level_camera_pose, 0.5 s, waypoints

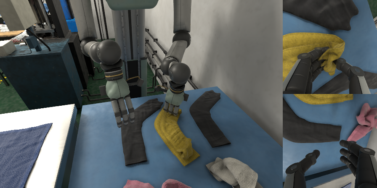R -74 397 365, 14 93 -35, 33 -37 -87, 50, tips 0 -35 145, 23 32 146, 0 33 147, -23 33 146. L 145 504 513, 4 98 19, 50 -19 85, 7, tips 0 14 145, 23 -9 146, 0 -11 147, -23 -9 146. Base. Camera 1378, -1 62 78, 100 2 0
R481599341514593465533463413050t500500500i500500500m500500500r500500500 L536626378504598519550481585007t500500500i500500500m500500500r500500500 B500500500

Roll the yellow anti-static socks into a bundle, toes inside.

Rt500499500i500501500 L534625374508590543540458582003t500498500m500502499
